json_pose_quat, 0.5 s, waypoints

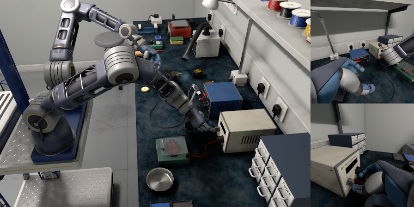R 845 -132 77, 76 -1 -65, 0 -100 1, 14, tips 13 20 105, 13 58 106, 5 37 62, -8 34 55. L 627 150 212, -1 -71 -70, -100 1 0, 27, tips 12 -12 105, 13 -66 105, 5 -36 62, -9 -33 55. Camera 570 -877 809, 5 78 -62, 100 -8 -3
{"right": {"position": [0.845, -0.132, 0.077], "rotation": [0.003, 0.908, 0.001, 0.419], "gripper": 0.014, "thumb": [0.013, 0.020, 0.105], "index": [0.013, 0.058, 0.106], "middle": [0.005, 0.037, 0.062], "ring": [-0.008, 0.034, 0.055]}, "left": {"position": [0.627, 0.150, 0.212], "rotation": [0.273, 0.649, -0.656, 0.270], "gripper": 0.027, "thumb": [0.012, -0.012, 0.105], "index": [0.013, -0.066, 0.105], "middle": [0.005, -0.036, 0.062], "ring": [-0.009, -0.033, 0.055]}}

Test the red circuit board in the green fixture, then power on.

{"right": {"position": [0.865, -0.132, 0.060], "rotation": [0.003, 0.907, 0.001, 0.421], "middle": [0.005, 0.037, 0.063], "ring": [-0.008, 0.034, 0.056]}, "left": {"position": [0.627, 0.150, 0.211], "index": [0.012, -0.066, 0.105], "ring": [-0.009, -0.034, 0.055]}}
